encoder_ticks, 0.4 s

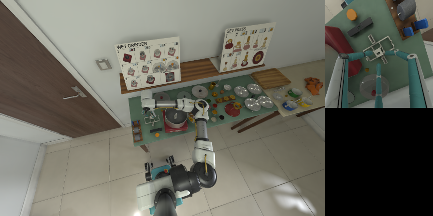R joints 92 28 -84 107 88 -95 50, 571 -25 112, 0 0 -100, 87 49 0, 46, tips 0 -30 200, 25 15 199, -25 14 199. Torso joints 285. Base. Camera 122 -21 1013, 48 -12 -87, -25 -97 0
3094,2362,1089,3264,3052,968,2616,46,0,-30,200,25,15,199,-25,14,199,285,0,0,2048

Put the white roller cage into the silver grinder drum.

3083,2364,1084,3266,3038,977,2614,45,0,-29,200,25,15,199,-25,14,200,285,0,0,2048
